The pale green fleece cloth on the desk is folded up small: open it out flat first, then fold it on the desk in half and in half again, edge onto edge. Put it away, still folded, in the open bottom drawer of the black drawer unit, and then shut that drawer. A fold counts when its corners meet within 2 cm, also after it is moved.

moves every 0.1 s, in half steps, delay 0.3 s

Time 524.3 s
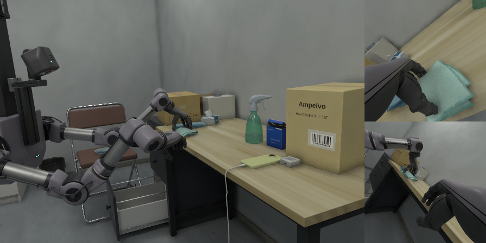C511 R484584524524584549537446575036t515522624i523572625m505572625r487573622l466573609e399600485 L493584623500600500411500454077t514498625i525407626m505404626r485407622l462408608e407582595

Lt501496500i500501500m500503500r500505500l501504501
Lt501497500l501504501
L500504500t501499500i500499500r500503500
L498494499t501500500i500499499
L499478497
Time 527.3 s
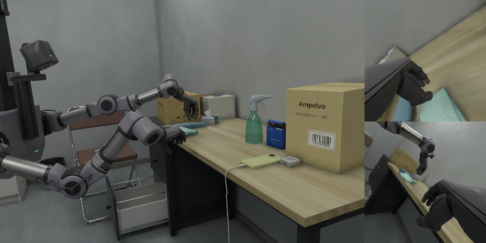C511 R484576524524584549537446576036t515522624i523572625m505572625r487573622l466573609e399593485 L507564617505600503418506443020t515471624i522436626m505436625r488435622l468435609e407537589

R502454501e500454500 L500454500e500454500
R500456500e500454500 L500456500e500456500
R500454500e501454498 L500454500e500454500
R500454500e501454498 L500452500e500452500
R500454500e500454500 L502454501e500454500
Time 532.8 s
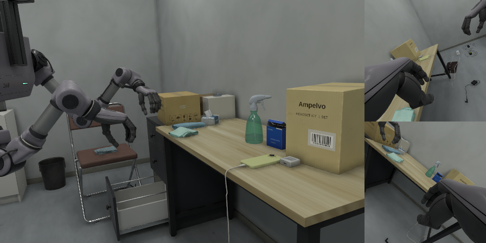C511 R443558480518597516582476552028t515525624i522568625m505568625r487569622l467569609e353564467 L453549581511596474426525563032t515477624i523430626m505430625r487429622l467429609e368556605

R459512483496508505500 L404504464501534489500
R467510487496506503500 L420502472502528492500
R476506491496504503500 L441500479501522494500
R489502495497502501500 L468500487499512497500
R498500499 L493498497
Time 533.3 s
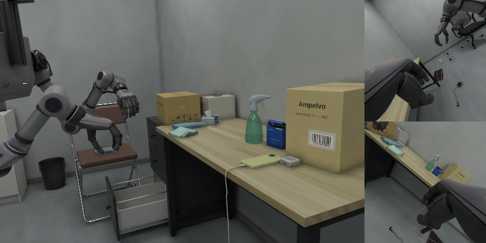C511 R433562475516598510587481546028t515525624i522568625m505568625r487569622l467569609e342567464 L428551571513595473452530583032t515477624i523430626m505430625r487429622l467429609e352563608

hold
hold
hold
hold
B502502503
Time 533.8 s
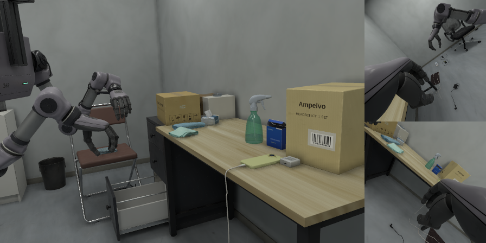C511 R430562474516598508587482545028t515525624i522568625m505568625r487569622l467569609e339568463 L422551569513595472459531586032t515477624i523430626m505430625r487429622l467429609e347564609

R500500500 B509506513
B519513527
B529520541
B538526553
B544531562
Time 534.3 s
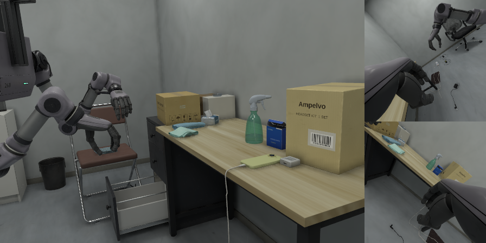C511 R433562477515598508586483547028t515525624i522568625m505568625r487569622l467569609e341568465 L423551572514595472457531585032t515477624i523430626m505430625r487429622l467429609e347564611

L501500503 B548535569
B552538575
B553539577
B552538576
B548535570
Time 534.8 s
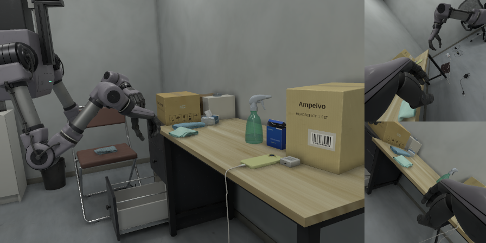C511 R464562521513598511574482565028t515525624i522568625m505568625r487569622l467569609e374568487 L434551612520595476440531574032t515477624i523430626m505430625r487429622l467429609e351564631

B544532564
B537527554
B529521542
B521515530
B511507515
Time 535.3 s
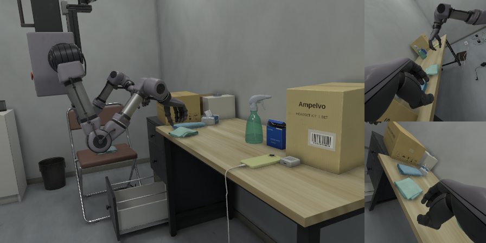C511 R487562582510598515555482582028t515525624i522568625m505568625r487569622l467569609e409568526 L434551661525595482423531556032t515477624i523430626m505430625r487429622l467429609e349564659

hold
hold
hold
hold
hold
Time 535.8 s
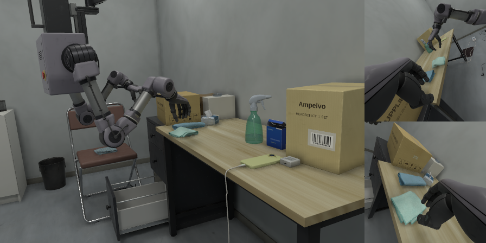C511 R490562599509598515549482585028t515525624i522568625m505568625r487569622l467569609e419568541 L432551675526595484419531550032t515477624i523430626m505430625r487429622l467429609e346564668

hold
hold
R503520508503494499500t500499500i500501500m500501500r500501500l500501500
R506542520506488496500
R507564528509482495500
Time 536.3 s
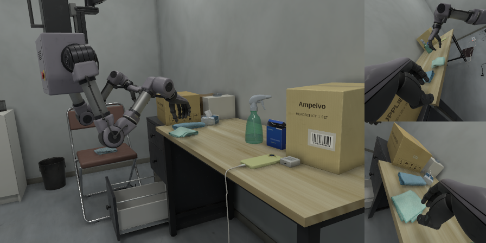C511 R490562599509598515549482585028t515525624i522568625m505568625r487569622l467569609e419568541 L432551674526595484419531550032t515477624i523430626m505430625r487429622l467429609e346564668

R508576530511480494500
R506566520509486495500
R504548511
R500534504
R499524502t500502500i500498500m500499500r500498500l500498500
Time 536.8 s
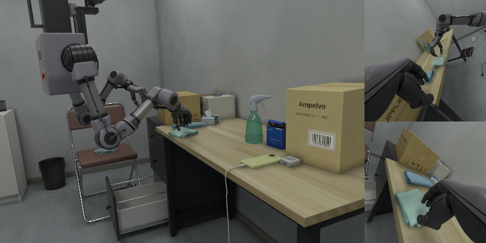C511 R492576605509597523537475590030t515524624i522569626m505569625r487570622l467570609e416568538 L432551674526595484419531550032t515477624i523430626m505430625r487429622l467429609e346564668

R502512501t500505500i499495500m500496500r500495500l501495500
R503504504
R502500505t500504500i500496500m500496500r500496500l501496500
R502500505t500503499i500497499m500499500r500495500l501496500
Rt501508498i500495499m500498500r500494500l501495500
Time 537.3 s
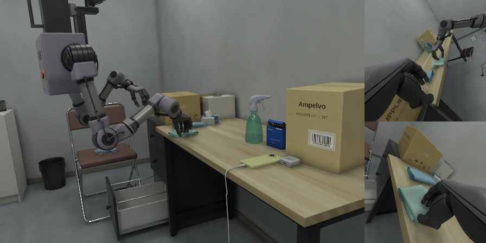C511 R492583606510597524536474590024t515527624i522567626m505567625r487567622l468567609e413569538 L432551674526595484419531550032t515477624i523430626m505430625r487429622l467429609e346564668

Rt501513496i499492498m500497499
hold
Rt500508498m500497499r500498500l500498500
hold
Rt500502500
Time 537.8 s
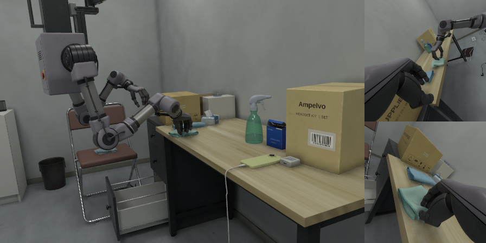C511 R492583607510597524536474590009t516538622i522560624m505564625r488560622l469561609e413569539 L432551674526595484419531550032t515477624i523430626m505430625r487429622l467429609e346564668

Rt500499501i500498500m500499500r500498500l500498500
Rt500497501i500499500
R500500500t500501500i500498500m500498500
R499498502t500507498i500495499m500497500r500498500l500499500
R501498503
R501498503t500507498i500495498m500497499l500499500
R501498503t501507498i500494498m500496499r500498499l500498500
R501496503
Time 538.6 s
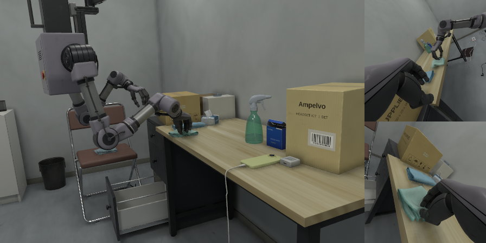C511 R492582607510597524536474590004t516540622i521557625m505561625r488557622l470558609e413569540 L432551674526595484419531550032t515477624i523430626m505430625r487429622l467429609e346564668

hold
Rl500499500
Rt500508497r500499500
hold
Ri499493498m500497499
Rr500499500
hold
Rr500499500l500499500
hold
R502492501
R505476503
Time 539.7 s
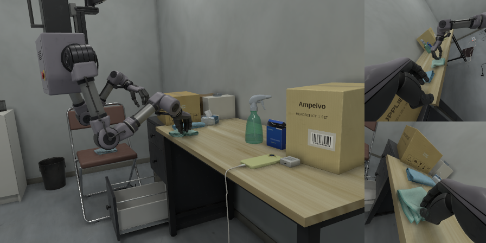C511 R493582608510597524536474590002t516541622i521557625m505558625r489554622l470555609e414569541 L432551674526595484419531550032t515477624i523430626m505430625r487429622l467429609e346564668

R510456507
R514440509
R515432511
R515430509
R517428510
R521426512
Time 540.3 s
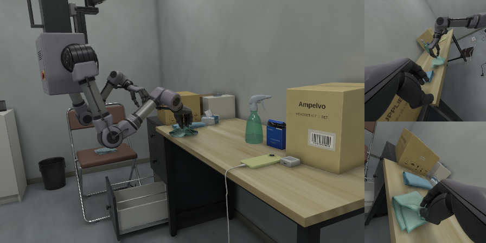C511 R494573609510597524536474590002t516541622i521557625m505558624r489554622l470554609e418568543 L432551674526595484419531550032t515477624i523430626m505430625r487429622l467429609e346564668

R524422515
R526418519
R530416521
R530416521
R532414522
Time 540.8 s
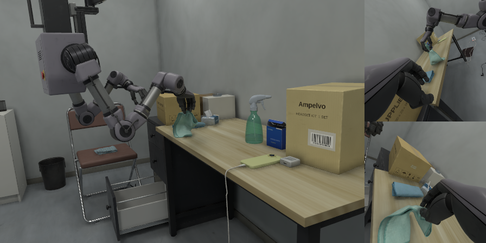C511 R499554612510597524536474590002t516541622i521557625m505558624r489553622l470554609e431563551 L432551674526595484419531550032t515477624i523430626m505430625r487429622l467429609e346564668

R534414522
R537420524
R542424528
R547434535500502500500
R553448542500504500500
